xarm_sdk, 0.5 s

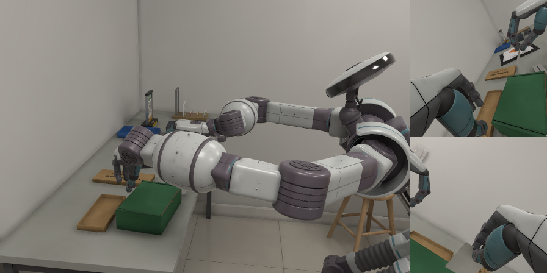R 789 192 227, 57 9 -82, 81 12 58, 0, tips 22 48 152, 29 64 153, 6 65 154. L 828 452 203, 20 -19 -96, -71 65 -28, 30, tips 21 -33 153, 30 -83 155, 6 -83 154. Base. Camera 229 1531 764, 29 -90 -32, -95 -31 3
right.set_servo_cartesian([788.5, 191.6, 227.1, 144.6, -0.5, 98.6])
right.set_gripper_position(0)
right.move_thumb(21.7, 48.0, 152.3)
right.move_index(29.4, 64.4, 153.4)
right.move_middle(6.0, 64.7, 154.4)
left.set_servo_cartesian([828.5, 451.6, 203.0, -163.9, -0.3, -132.6])
left.set_gripper_position(215)
left.move_thumb(20.9, -32.9, 152.9)
left.move_index(30.0, -83.4, 154.7)
left.move_middle(5.7, -83.3, 154.3)
base.move(0.0, 0.0, 0.0)

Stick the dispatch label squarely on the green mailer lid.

right.set_servo_cartesian([810.0, 285.8, 184.9, 136.5, -0.4, 95.2])
right.move_thumb(21.9, 56.4, 149.4)
right.move_index(29.2, 58.1, 150.8)
right.move_middle(5.6, 61.0, 152.3)
left.set_servo_cartesian([836.8, 429.3, 193.9, -166.9, 0.3, -136.9])
left.move_thumb(21.1, -32.7, 152.9)
left.move_index(30.0, -82.9, 153.9)
left.move_middle(5.8, -83.6, 154.1)
base.move(0.0, 0.1, 0.0)
